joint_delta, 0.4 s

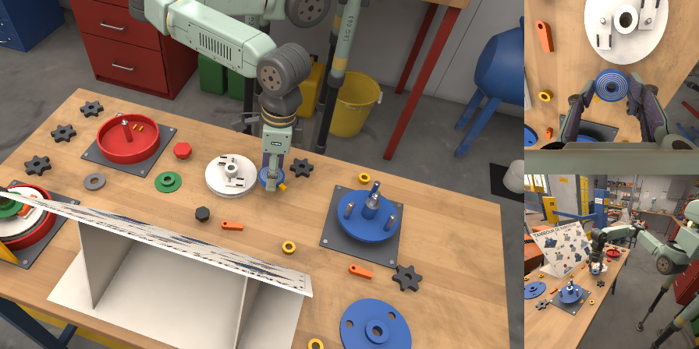R joints 62 99 -83 121 -81 89 145, 649 -3 50, 6 0 -100, -99 -9 -6, 53. Torso joints 619. Camera 1168 23 680, -63 -6 -78, -15 99 5

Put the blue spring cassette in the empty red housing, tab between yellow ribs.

R607509587591405473278491
